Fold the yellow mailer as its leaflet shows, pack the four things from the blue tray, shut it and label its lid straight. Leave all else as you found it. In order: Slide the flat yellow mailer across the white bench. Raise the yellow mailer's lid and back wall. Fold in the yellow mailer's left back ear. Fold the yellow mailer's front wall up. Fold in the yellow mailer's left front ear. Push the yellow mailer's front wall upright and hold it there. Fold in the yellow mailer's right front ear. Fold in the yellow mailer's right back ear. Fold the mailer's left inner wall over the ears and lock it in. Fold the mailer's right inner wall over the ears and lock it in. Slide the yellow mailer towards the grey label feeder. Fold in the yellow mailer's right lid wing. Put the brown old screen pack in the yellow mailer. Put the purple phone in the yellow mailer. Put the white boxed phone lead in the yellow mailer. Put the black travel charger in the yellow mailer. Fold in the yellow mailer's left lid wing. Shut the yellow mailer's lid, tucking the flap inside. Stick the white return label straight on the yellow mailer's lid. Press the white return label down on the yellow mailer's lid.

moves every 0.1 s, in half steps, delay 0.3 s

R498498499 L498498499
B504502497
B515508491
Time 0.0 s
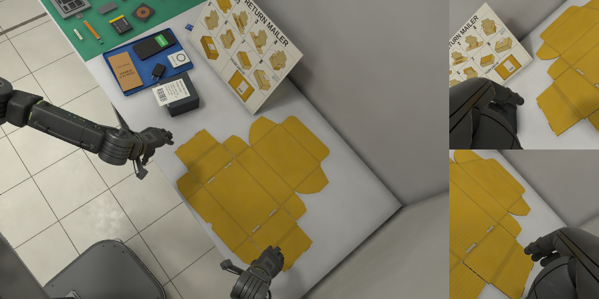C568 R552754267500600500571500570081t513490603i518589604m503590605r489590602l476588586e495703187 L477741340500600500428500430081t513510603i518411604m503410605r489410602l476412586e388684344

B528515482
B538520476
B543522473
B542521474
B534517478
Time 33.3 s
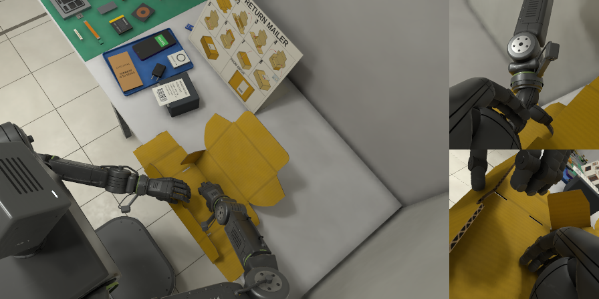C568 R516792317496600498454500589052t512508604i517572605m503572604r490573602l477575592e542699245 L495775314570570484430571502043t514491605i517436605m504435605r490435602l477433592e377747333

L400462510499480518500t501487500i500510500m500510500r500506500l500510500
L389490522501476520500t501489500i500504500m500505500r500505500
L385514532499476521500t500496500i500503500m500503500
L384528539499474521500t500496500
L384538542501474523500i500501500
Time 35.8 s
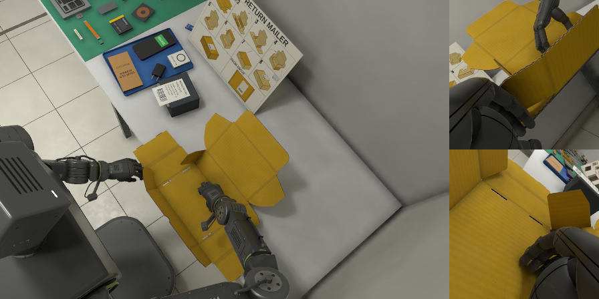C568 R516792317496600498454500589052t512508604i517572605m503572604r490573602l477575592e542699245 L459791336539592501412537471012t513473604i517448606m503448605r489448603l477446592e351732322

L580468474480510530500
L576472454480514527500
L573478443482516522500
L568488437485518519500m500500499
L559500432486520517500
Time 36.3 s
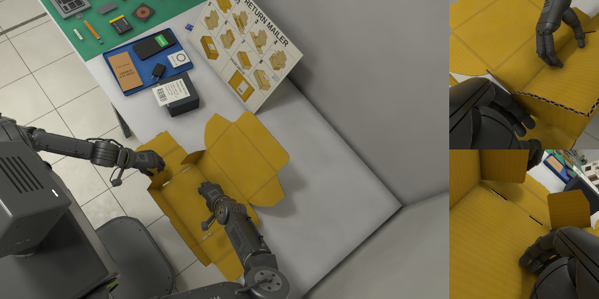C568 R516792318496600498454500589052t512507604i517571605m503571604r490573602l477575592e542699245 L474784337520597487406516471012t513473604i517449605m503448606r490448602l477446592e367736347

L540516425488522516500
L520526426489522514500
L507524443490516510500
L500516467495510506500
L500506486
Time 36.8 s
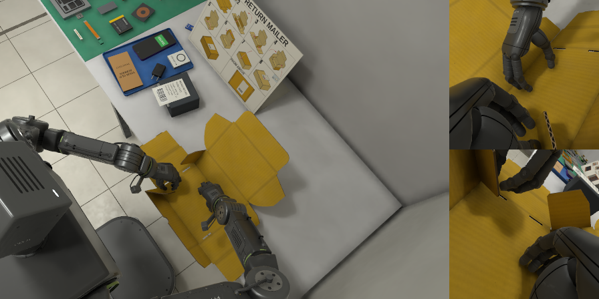C568 R516792318496600498454500589052t512507604i518571605m503571604r490573602l477575592e542699245 L485784324505597475401501483012t512473604i517448606m503448605r490448603l477446592e386743350

hold
hold
hold
L509468505
L516438512t501503501i500497500m500497501r500497500l500497500
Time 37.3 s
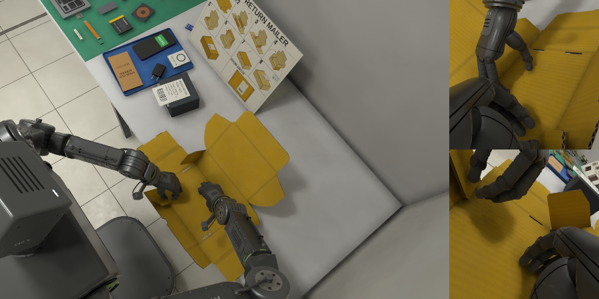C568 R516792318496600498454500589052t512507604i518572605m503571604r490573602l477575592e542699245 L485786318500596472401497489012t512473604i517448606m503448605r490448603l477446592e390745348

L516430512503498500500t501510501i500492500m500491501r500492500l500492500
L510442507506496500500t501518500i500487500m500487500r500487500l499487500
L504458501508494500500t501524499i500484500m500485500r500484500l500484500
L501466499510492501500t502527497i500482500m500483500r500482500l500484498
L500468497510492501500t502528495i500482500m500483500r500483499l501485496
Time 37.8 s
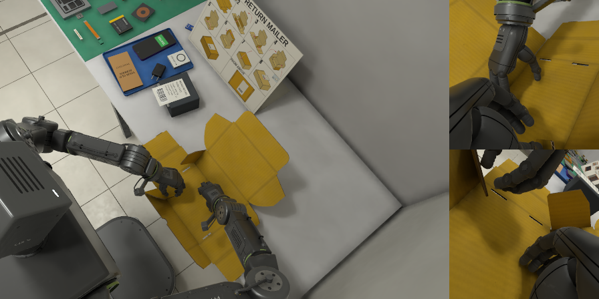C568 R516792318496600498454500589052t512507604i518572605m503571604r490573602l477575592e542699245 L487778320500596473401497488023t513479605i517443606m503443606r489443603l477441592e392744350

L498468496510492501500t501523495i500485500m500484500r500484499l500487495
L496474493510494501500t500505500i500491499r500491499l500492497
L493478487508494500500t498494502r500495500
L488490481508494500500t498492503
L487500476508494500500t499494502
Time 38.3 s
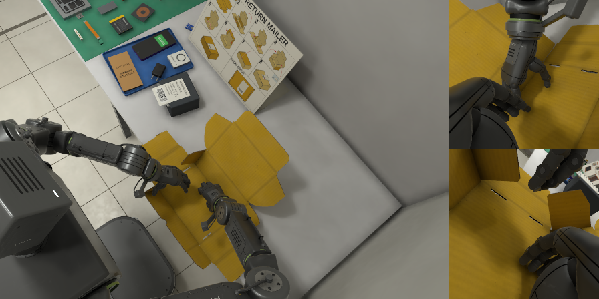C568 R516792318496600498454500589052t512508604i518572605m503571604r490573602l477575592e542699245 L487771320501598479401497483081t515516601i518416606m503417606r489416602l476416588e395745350

L487510476510494501500
L485514478510494501500
L485518478509492503500
L488518478510492501500
L488520478510494501500
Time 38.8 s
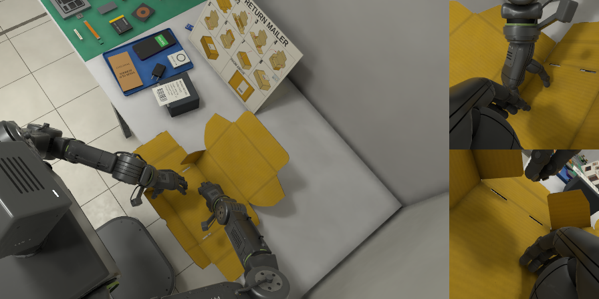C568 R516792318496600498454500589052t512508604i518572605m503571604r490573602l477575592e542699245 L485770317502599486402498479081t513508604i518414605m503414606r489413602l476415587e395747346

L487520479510494501500
L488516481508494500500
L490512485508494500500
L495508490
L497504494
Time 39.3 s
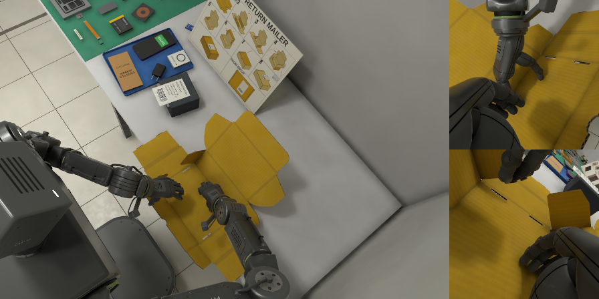C568 R516792318496600498454500589052t512508604i518572605m503571604r490573602l477575592e542699245 L483774313501600492403499474081t513507604i518414605m503414606r489413602l476415587e393749341

hold
L499500499500498500500
hold
hold
L496518496
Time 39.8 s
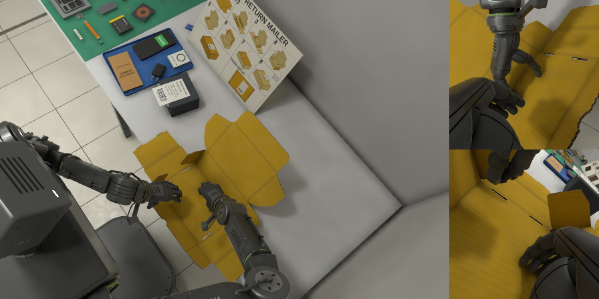C568 R516792318496600498454500589052t512508604i518572605m503571604r490573602l477575592e542699245 L482776311502600495404500472081t513507604i518414605m503414606r489413602l476415587e392750338

L493536493
L500544500
L512538511e505498510
L526514522
L538492530
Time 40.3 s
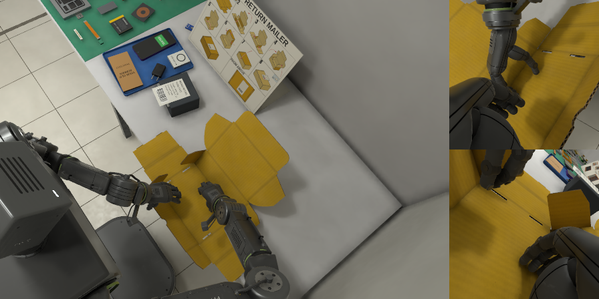C568 R516792317496600498454500589052t512508604i518572605m503571604r490573602l477575592e542699245 L481779311501600495404500471081t513507604i518414605m503414606r489413602l476415587e391750337

L545482537t499499500
L545486537
L529510525t497494501
L509536508t497493502
L493556496t497492502
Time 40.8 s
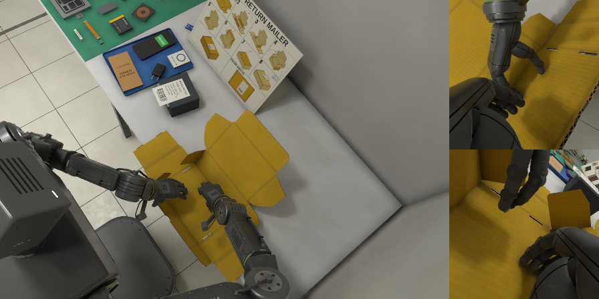C568 R516792317496600498454500589052t512508604i517572605m503572604r490573602l477575592e542699245 L487780315501600495404500471081t515512603i518414605m503414606r489413602l476415587e395750340

L484568491t497491503
L487566490t498492502
L490560493
L494546497
hold
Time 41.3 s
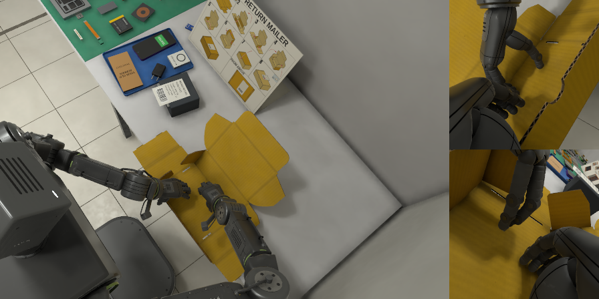C568 R516792317496600498454500589052t512508604i517572605m503572604r490573602l477575592e542699245 L488787316501600495404500471081t512507604i518414605m503414606r489413602l476415587e396750340

Lt501500500
Lt501501499
Lt501502499m500499501
Lt501503499
Lt501503499
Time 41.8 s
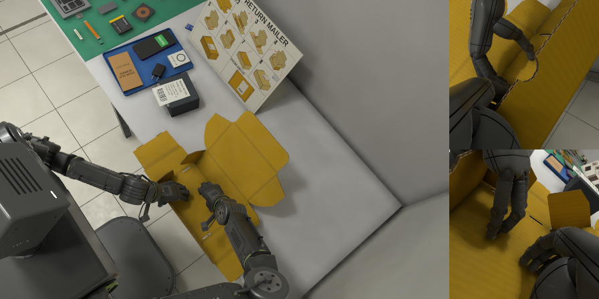C568 R516792317496600498454500589052t512508604i517572605m503572604r490573602l477575592e542699245 L488792316504600496404502471076t512503605i518414605m503414604r489413602l476415587e393750338

hold
Lm501498502 B500502500
Lt500498500 B502511500
Lt500497501 B505525500
B508536500
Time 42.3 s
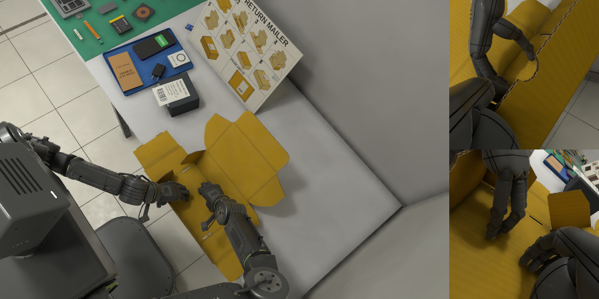C568 R516792317496600498454500589052t512508604i517572605m503572604r490573602l477575592e542699245 L488792316504600496404503471079t513506604i518414605m503414604r489413602l476415587e393750338

Lm498500502 B508537501
R492512506 Lm498502502 B506529501
Lm495504502 B503514500
Lm494506502
Lm493508502
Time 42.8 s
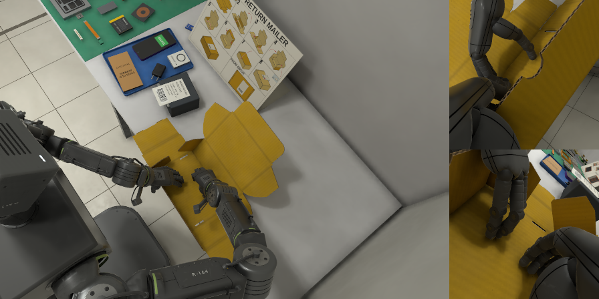C568 R508792333496600498454500589050t512506604i517569605m503568604r490573602l477575592e535699260 L480792332505600496404503472080t513503605i518414605m508408604r489413602l476415587e385750353

Lm496508502
Lm499509502
Lm499509503
Lm499510503
Lm499511503
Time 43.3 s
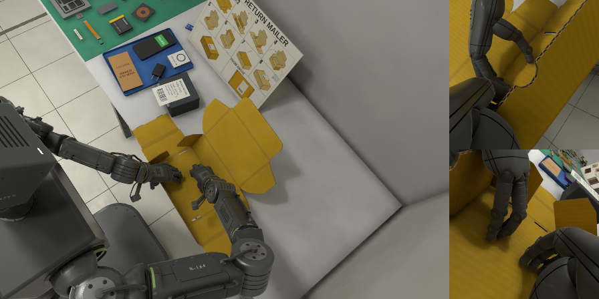C568 R508792333496600499454499589048t512512604i517572605m503574604r490573602l477575592e535699261 L481792331505600496404503472079t513503605i518414605m502410604r489413602l476415587e385750353

Lm499512502
hold
Lm500513502
L496514499
Lm500514502
hold
R500500500500500500500e498514490 L500500500500500500500m500515502
Re495534468
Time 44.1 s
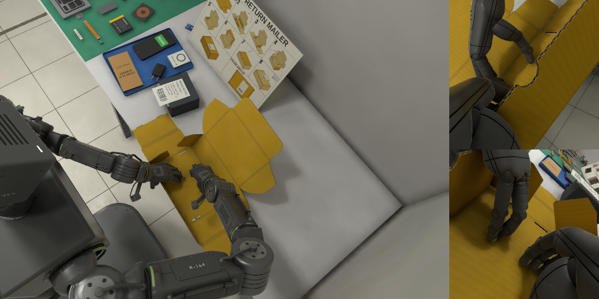C568 R508792333496600498454500589049t513511604i517572605m503574604r490573602l477575592e535699261 L481792331505600497404504472078t513503605i518414605m503411605r489413602l476415587e386750353

Re487562449 Lm500515502
R499500499e477580440
Re469588440
Rt500498500i500501500e459592442 Lm500507500
Re452592449 Lm501504500
Rt500499500m500501500e443592455 Lm501503500
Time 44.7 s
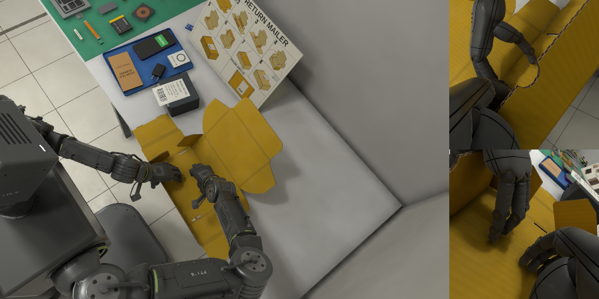C568 R508792333496600499453499588051t513508604i517572605m503572605r490573602l477575592e534706255 L481792332506600497404505472074t513503605i518414605m503419606r489413602l476415587e385750353

R503502497e435590464 Lm501501500
Re428588471 Lm501500500
R503502497e422586481 Lm501499500
Re413584490 Lm500498500
Re407582500 Lm500497500
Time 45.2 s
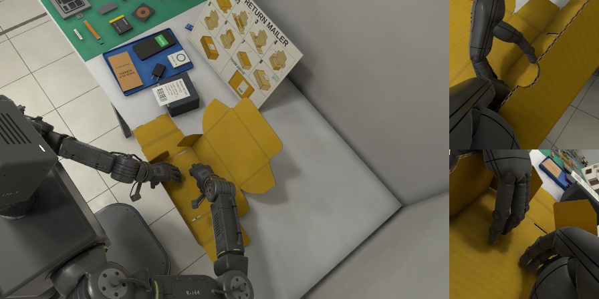C568 R507792333496600498453499588054t513506604i517572605m503573605r490573602l477575592e524724245 L481792332506600497404505472074t513503605i518414605m503420606r489413602l476415587e385750353

Rm500499500e398578511 Lm500497500
Re392572522 Lm501497500
Re393562531
R500502497 Lm501498500
Re455522518 Lm501498500
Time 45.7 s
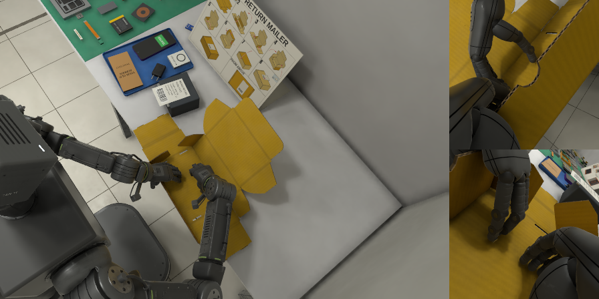C568 R508792333496600499453499588054t513506604i517572605m503573605r490573602l477575592e507741243 L481792331506600497404504472076t513503605i518414605m503416606r489413602l476415587e385750353

hold
hold
Rm500498501 Lm500498500
hold
hold
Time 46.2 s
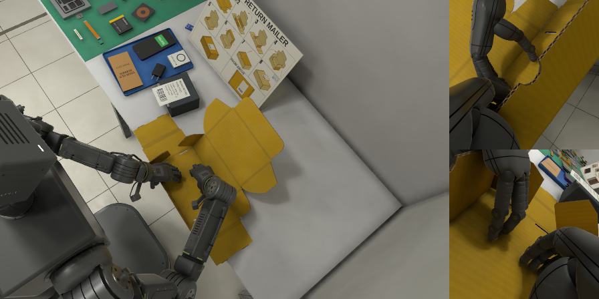C568 R508792333496600499454499589054t513506604i517572605m503574605r490573602l477575592e493749247 L481792331505600497404504471077t513503605i518414605m504414605r489413602l476415587e385750353

R499482501t500497500i500502500m500500501r500502500l500502499e515492495 L501504501492500512500
R503462497500502500500t500503500i500497500m500497500r500498500l500497500e532484483 L503506503485500522500
R515434478506514500500t500509500i500491500m500492500r500492500l500491500e551474449 L503506503485500522500
R528416455511526500500t500513500i500488500m500488500r500489500l500487500e558464412
R532410434516536501500t500512500i500488500m500488500r500488500l500488500e543464387
R529410420517540502500t500510500i500488500m500487500r500487500l500488500e516466378
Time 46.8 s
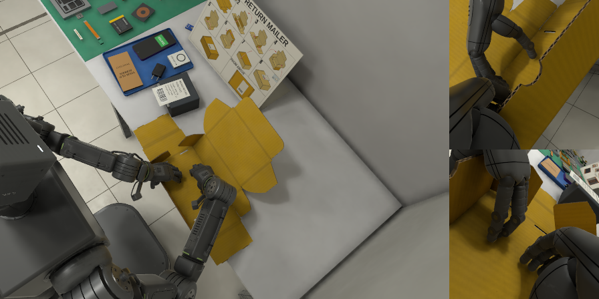C568 R508788332496600499454499589052t513507604i517571605m503572605r490572603l477573592e497747244 L481792331500600493404498471077t513503605i518414605m504413604r489413602l476415587e388750354

R511422406519542504500t500509500i500494500m500494500r500492500l500495500 Lm500499502
R493438394520542502500t500503500i500494500m500494500r500494499l500495500
R473456386518544501500t500503500r500497499
R458468381518544501500t500500499i500499500m500499500
R448476380518544501500t501507498i500496499m500497499r500499500e388446350 Lm500499502
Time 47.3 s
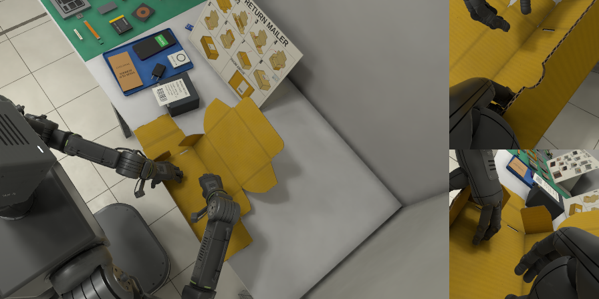C568 R513773321497600509475491596020t513522605i517555605m503555606r490556603l477556592e501742226 L481791332498600491404495471077t513503605i518414605m503414604r489413602l476415587e389750355

R444482381518542501500t500501500i500499500m500499500e367436361 Lm500499503
R444488381518542501500t500502500i500498499m500498499
R447500384518544501500t500507498i500495498m500497499
R459532398517544500500t500500501i500501500m501500500
R474566417517544500500t500501500i500501500m501500500
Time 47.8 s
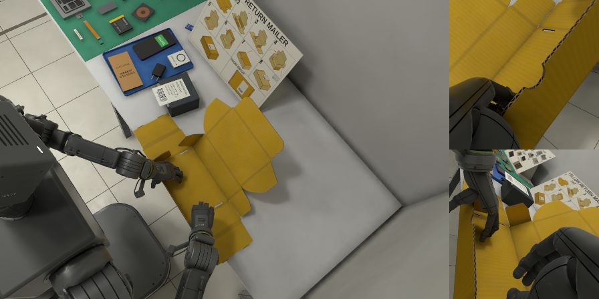C568 R506767298501598522505478597011t513528603i517551605m503551605r490553602l477554592e483733196 L481791331498600491404495471077t513503605i518414605m503414604r489413602l476415587e389750355

R491596445517544500500t500496501i500503501m500502500
R505612469517544500500i500502501
R514604488516544501500
R521584504514542502500 Lm501500501
R540550521504530507500
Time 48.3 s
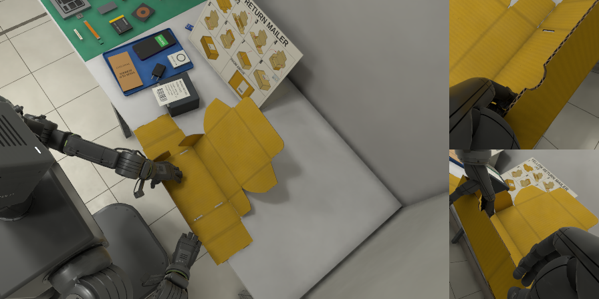C568 R499774280509594534532466588009t513529604i517550605m504551605r490552602l477554592e456720182 L481791331498600491404496471077t513503605i518414605m503413605r489413602l476415587e389750355

R561524541495514514500
R570506560487502523500
R567498577481496529500m500500501 Lm501501501
R551494589478494532500
R531492598474492533500
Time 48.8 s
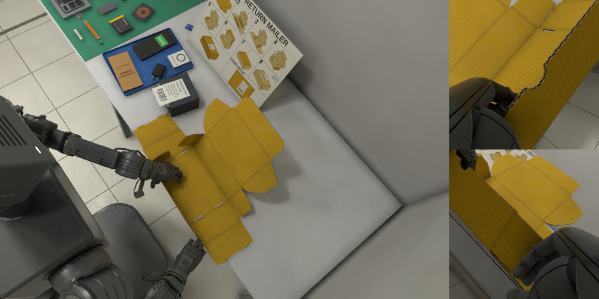C568 R505789280514592537553461575013t513527604i518552605m503552605r490552602l477554592e446730192 L481791331498600491404496471077t513503605i518414605m503413605r489413602l476415587e389750355

R509492602477490530500e556568610 Lm501501502
R492492602480486527500e553554605
R479494598484482523500
R467496590485480519500
R450498571486478517500
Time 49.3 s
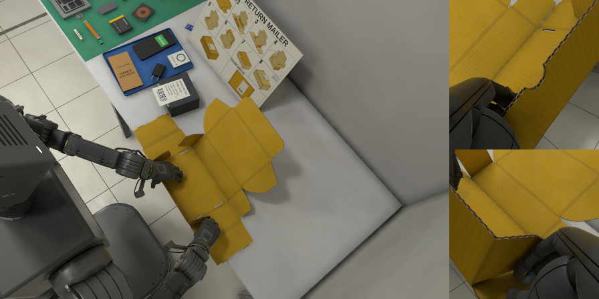C568 R513789297493597524556484581012t513527604i517551605m503552606r490552602l477554592e456746211 L481791331498600491404495471077t513503605i518414605m503414605r489413602l476415587e389750355

R435500549486476517500
R444500527490482513500
R465500514
Rt501501501
Lt500500499
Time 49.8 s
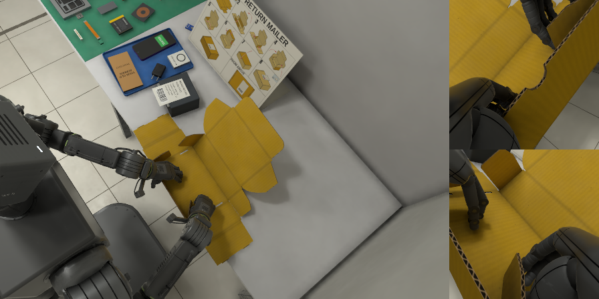C568 R505788313477597512545500589013t512526604i517552605m503552606r490552602l477554592e464752226 L481791332498600491404495471077t513503605i518414605m504414605r489413602l476415587e389750355

hold
hold
hold
Lm500500502
R501494501t501499500
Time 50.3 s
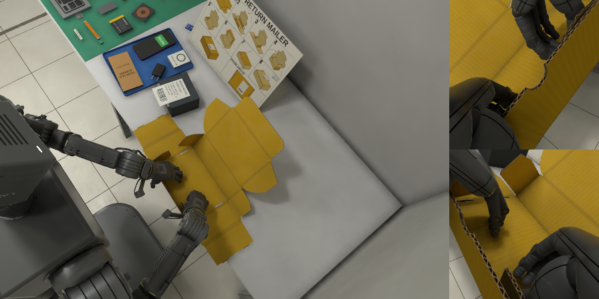C568 R500788314474596508541503591012t512528605i517552605m503552606r490552602l477554592e464753227 L481791332498600491404495471077t513503604i518414605m504414605r489413602l476415587e389750355

R509470505
R516440507e552496494
R527412501e591484476
R538402486e623468454
R558422462e634446428
R575452438501498501500e626426407
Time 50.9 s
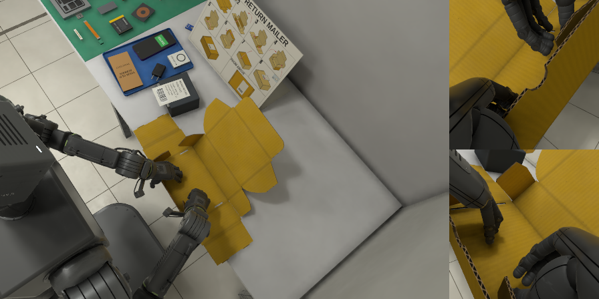C568 R502782315474596508541503591012t513527605i517552605m503552606r490552602l477554592e466753228 L481791332498600491404496471077t513503604i518414605m503414605r489413602l476415587e389750355

R590480422508494500500e595420400 Lm500500501
R597496418516488498500t499500500e562422405
R602510421522480494500e539432421
R608518432528476491500e530446445
R616530453532474489500e528472482
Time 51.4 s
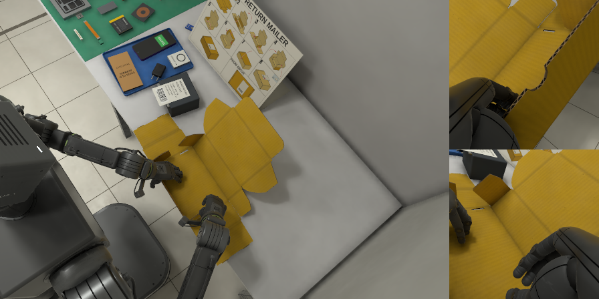C568 R514771305474596510540501592012t513527605i517552605m503552606r490552602l477554592e489743214 L481791331498600491404496471077t513503604i518414605m503414605r489413602l476415587e389750355

R620540475535472489500e530500523 Lt499500500
R622550496535472489500
R619556513536472488500
R613560529536472488500 Lm501500501
R600560542536470488500
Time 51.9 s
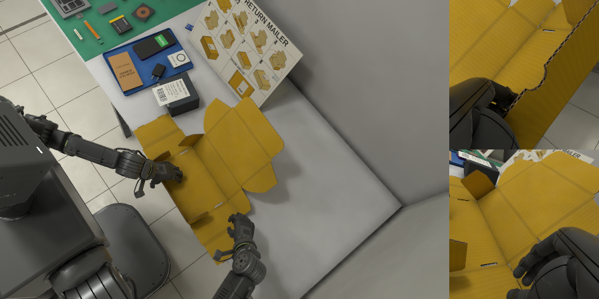C568 R536776295476594524522481596012t512527605i517552605m503552606r490552602l477554592e496734205 L481791331498600491404495471077t513504603i518414605m503414605r489413602l476415587e389750355

R576552550536470488500
R546540557534472488500e559488627 Lm501500502
R502530568524480489500e532492585
R468520566511490491500 L497514500
R446502534501506490500 Lt500500501
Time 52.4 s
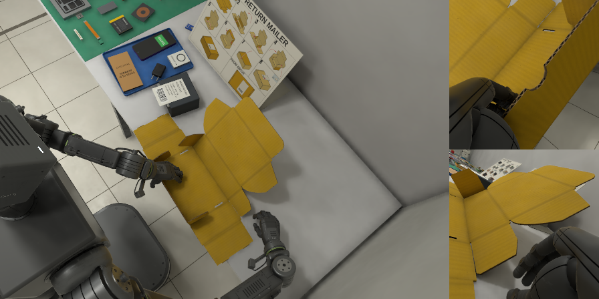C568 R557787301476587542502457590012t512527605i517552605m503552606r490552602l477554592e506739227 L481791331498600491404495471077t513504603i518414605m503414605r489413602l476415587e389750355

R436482498495520485500
R424468475492532479500 Lt501499500
R414462474492538476500 Lt501499500
R404466492492540476500 Lm501499502
R401468509494542480500i501500500
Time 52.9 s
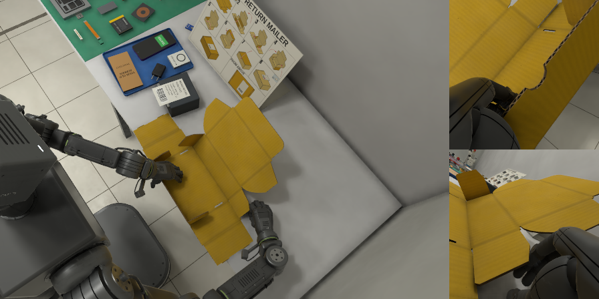C568 R551789309483587547498452588012t512527605i517552605m503552606r490552602l477554592e506740232 L481791332498600491404495471078t513504604i518414605m504415605r489413602l476415587e389750355

R406474527495544487500 Lm501499502
R414480542497546494500e391538499
R429488552500550497500
R446496557499552499500 Lm501499501
R462506561499554499500
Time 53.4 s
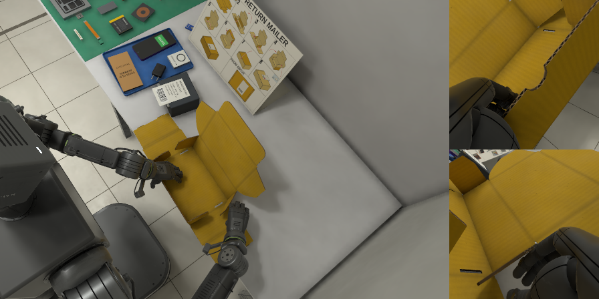C568 R534783308507591542517458589012t512527605i518551605m503552606r490552602l477554592e489741210 L481791331498600491404495471077t514503604i518414605m503414605r489413602l476415587e389750355

R474516563499554501500e359540629 Lt499500500
R486526567499552501500i500501500e386524629
R496530565499546501500e417512620
R501524548499532499500e447504588
R502514530499518499500e472500550
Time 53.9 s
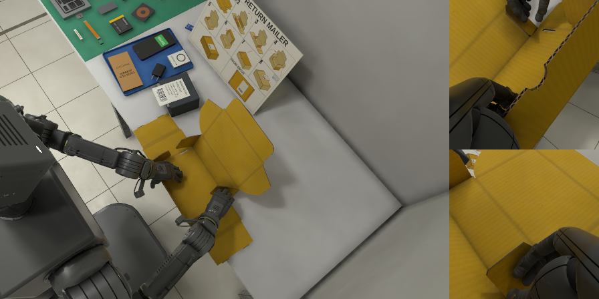C568 R525784319521590537546457578012t512527605i518551605m503552606r490552602l477554592e461753226 L481791332498600491404495471077t513504604i518414605m503413605r489413602l476415587e389750355

hold
Ri500502501
hold
hold
hold
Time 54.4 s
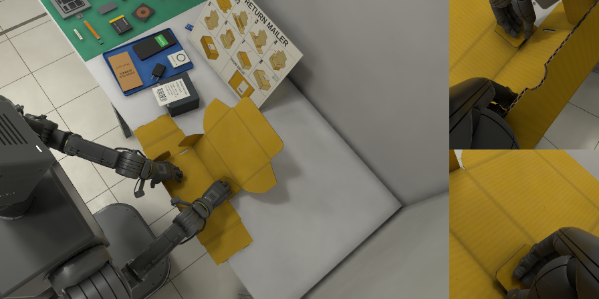C568 R525787327528591532559458569012t512527605i518551605m503552606r490552602l477554592e450754242 L481791332498600491404495471077t513504604i518414605m504413605r489413602l476415587e389750355

R484476488e494498478
R470450477500498500500t500498500i500503500m500502500r500501500l500502500e494496453
R468440478496486502500t500493500i499509500m500507500r500507500l500508500e535498428
R480444486490472502500t500491500i499512499m500509500r500509500l500509500e585496418
R491454495486460503500i499511499e621492424
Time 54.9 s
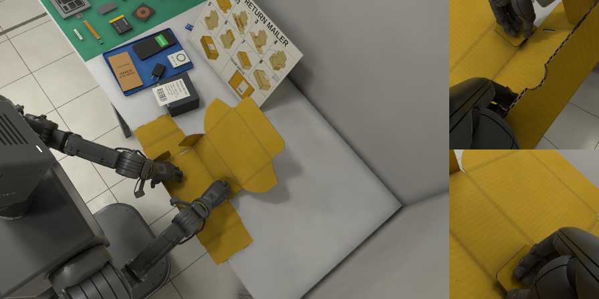C568 R524785326528591532559458569013t512527605i518552606m503552606r490552602l477554592e450754241 L481791332498600491404495471077t513504604i518414605m504414605r489413602l476415587e389750355

R497458497484456502500i500503500e631486434
R500460497482454502500i501498501e631480448
R500460497482452502500e629474459
R504460496482452502500 Lm500500502
R510462495482452502500
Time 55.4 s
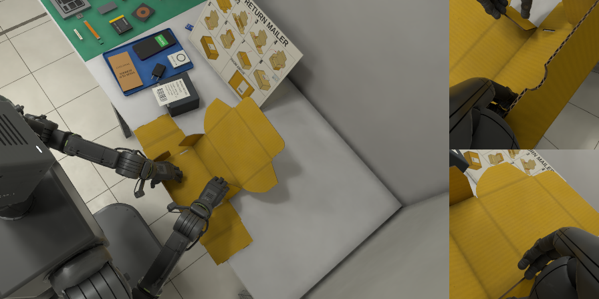C568 R520775323521593530544463582032t512518605i517564605m503561606r490561602l477563592e463753228 L481791332498600491404495471077t513504604i518414605m503414605r489413602l476415587e389750355

R518466495482452502500
R527472495482452502500
R534478493484452502500
R539484493484452502500 Lm501500502
R542490493483452503500
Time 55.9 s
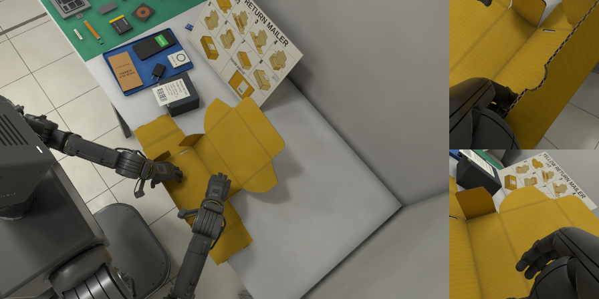C568 R521768322512596524516475595031t512518605i518561606m503561606r490561602l477563592e487747222 L481791331498600491404496471077t513504604i518414605m503414605r489413602l476415587e389750355

R544496494482452502500
R544500494482452502500
R542504496484454502500
R539508496484454502500e554464539
R535514498484454502500e554460539 Lm501499501
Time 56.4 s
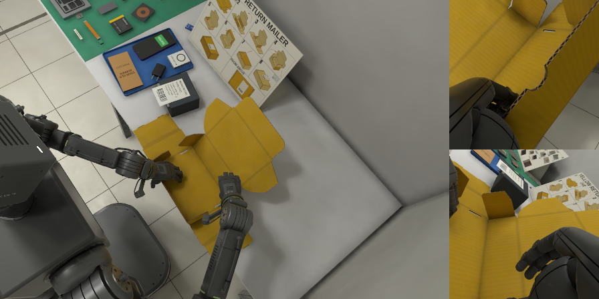C568 R528766321504599514483487598031t512518605i518561606m503561606r490561602l477563592e506737223 L481791332498600491404496471077t513504604i518414605m503414606r489413602l476415587e389750355

R528516499483454500500e554458542 Lt501500500
R521516498483456500500e548460542
R513510498489468500500e533470532
hold
Lt499500500
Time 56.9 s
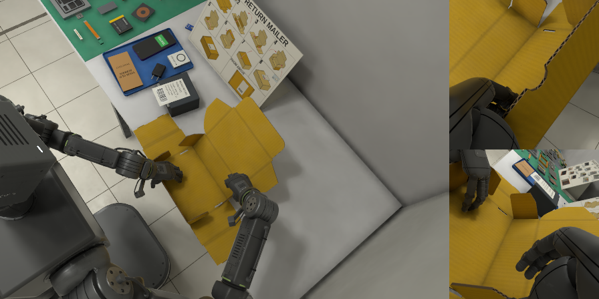C568 R535768320500600504453497588031t512518605i518561606m503561606r490561602l477563592e517730231 L481791332498600491404496471077t513504604i518414605m504414605r489413602l476415587e389750355

Lm500498501
hold
hold
hold
hold
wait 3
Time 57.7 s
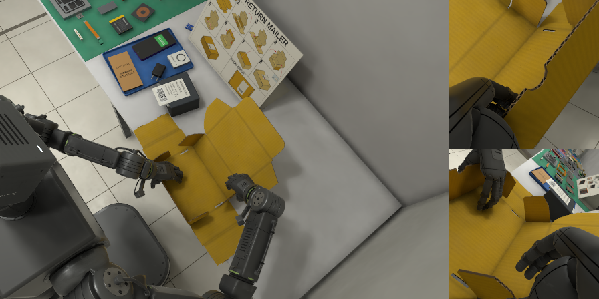C568 R536769319500600500444500583031t512518605i518561606m503561606r490561602l477563592e521726235 L481791332498600491404495471077t513504604i518414605m503414605r489413602l476415587e389750355

hold
hold
hold
hold
Lm500498502
hold
hold
hold
hold
Lm501497501
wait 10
Lm500497501
hold
hold
R486522492t500501500i500499500m500499500r500499500l500499500e502496486 L499514501493502510500
R473542482t500503500i500497500m500497500r500498500l500498500e498498473 L500512500492502514500
R465556476t501506499i500495499m500498499r500497500 L500510500491500516500m501497501
R465556476t500503500m500497500r500498500l500498500 L500510500489500517500
R470548480t500503499i500497499m500499499r500497500l500497500 L500510500489500517500
R474538484t500506499i500496500m500498500r500495500l500495500 L499510501489502517500
R477532487t500503500i500497500m500496500r500496500 L500510500489502517500
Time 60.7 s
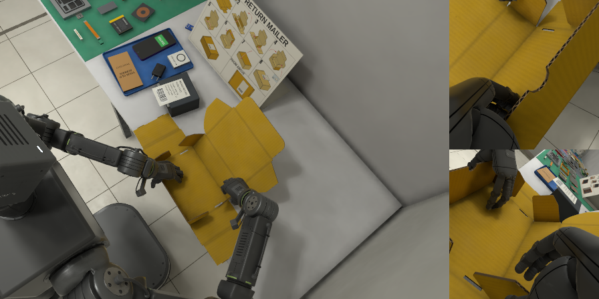C568 R532775317500600500444500583024t513522604i518557605m503558605r490559602l477561592e521726232 L481791332495599489405492472077t513504604i518414605m503414605r489413602l476415587e390750355

R480528489t500502500i499500500m500499500r500497500 L500510500489502517500
R486520492t500499500i500499500m500499500
R491512495t500501500
Rt501505499i500497500m500498500
Rt500502500m500496500r500498500l500497500
